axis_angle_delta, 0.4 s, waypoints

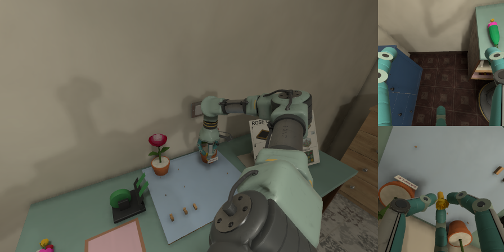R 287 -650 157, 0 1 -100, 48 88 1, 20, tips 0 -17 147, 17 10 147, -16 9 147. L 335 434 402, 73 -24 -64, -14 -97 19, 142, tips 0 82 147, 71 -41 147, -71 -41 147. Base. Head -61 31. Camera 67 -79 668, 42 -75 -51, -87 -49 0

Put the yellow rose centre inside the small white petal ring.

right position: 14.1 6.4 10.2; rotation: 0.11 -0.03 0.99 4.4; gripper: 0.6; thumb: 0.0 0.2 -0.1; index: -0.2 -0.1 -0.1; middle: 0.3 -0.2 -0.1
left position: 0.0 0.0 0.0
base: 0.0 0.0 0.0
